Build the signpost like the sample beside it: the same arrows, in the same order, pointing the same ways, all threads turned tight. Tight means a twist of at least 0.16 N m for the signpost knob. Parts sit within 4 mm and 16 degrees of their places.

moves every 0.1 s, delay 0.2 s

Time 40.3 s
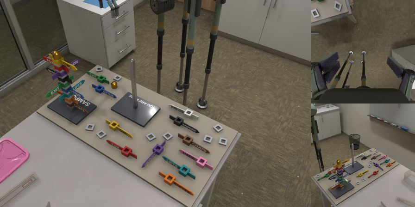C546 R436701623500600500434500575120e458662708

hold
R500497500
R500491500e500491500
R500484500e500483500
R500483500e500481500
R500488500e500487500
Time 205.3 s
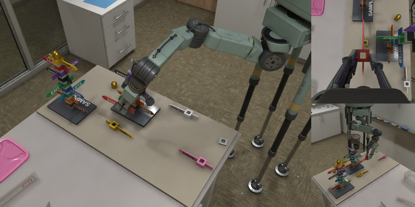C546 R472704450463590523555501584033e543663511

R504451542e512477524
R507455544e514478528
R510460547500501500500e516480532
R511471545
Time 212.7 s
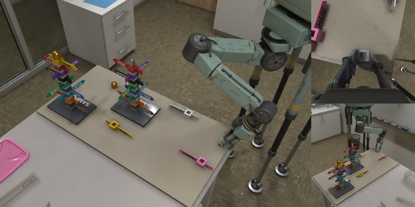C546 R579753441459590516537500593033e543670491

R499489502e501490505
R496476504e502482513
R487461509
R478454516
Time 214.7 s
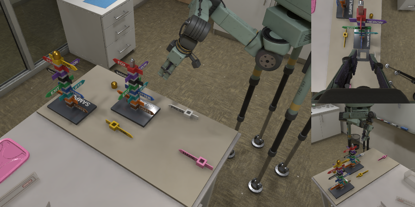C546 R510680472464590523554500584033e556647542

R448486527e499500497
R455493525e499500497
R464497521
R474500516
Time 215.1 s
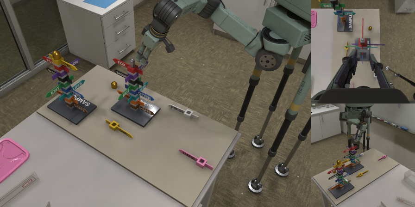C546 R489672484465591525557500582033e556647540

R486501508
R495502503
hold
hold
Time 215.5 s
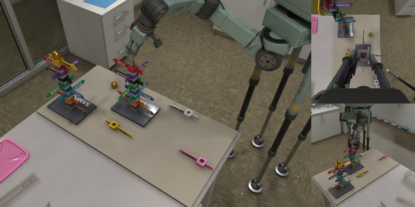C546 R480672489465590525557500582033e555648540

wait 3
R500506499
R500512499
R500516500
R500516500
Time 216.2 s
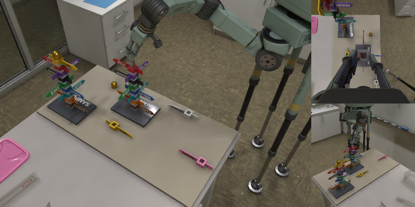C546 R480672489464590525557500582033e555649540

R500518500e499506506
R500521500e499506506
R500519500500500500500
R500514500500500500515
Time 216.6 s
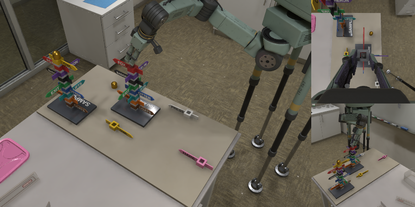C546 R480679489464590525557500582033e554652542

R500507500
R500503500
R500501500
hold
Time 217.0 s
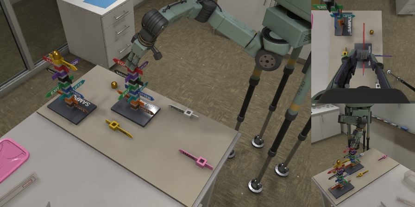C546 R480685489464590525557500582038e554654544

hold
hold
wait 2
R503490497
R506480492
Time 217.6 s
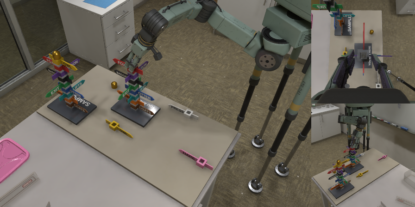C546 R480686489464590525557500582048e554654544

R511477479
R512484466e496489475
R506506456e491498469
R499528454e486510468
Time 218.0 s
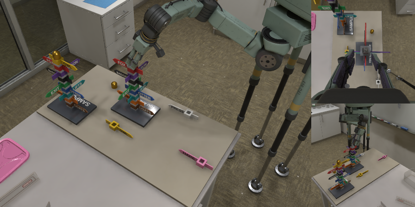C546 R483679483464590525557500582048e553652541

R493546457e483520471
R489552465500501500500e484524475
R485556474e486527481
R481557482e487529486
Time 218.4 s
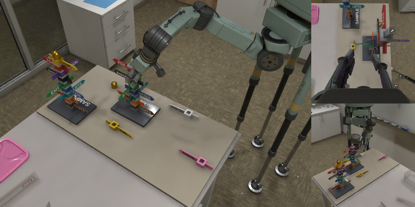C546 R483688468464590525557499582048e548654528

R475558491e489531490
R471557497e490531491
R468554502499501501500e492529491
R467551505
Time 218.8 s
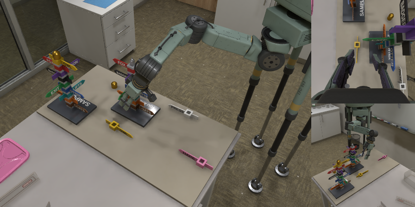C546 R473714459465590526558499581048e543666520

R470545507
R474539507
R482529505500499501500
R489521503
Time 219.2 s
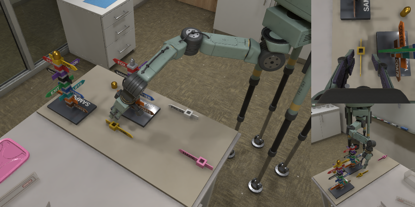C546 R462732461465590526559499581048e540678516

R495511502
hold
hold
hold
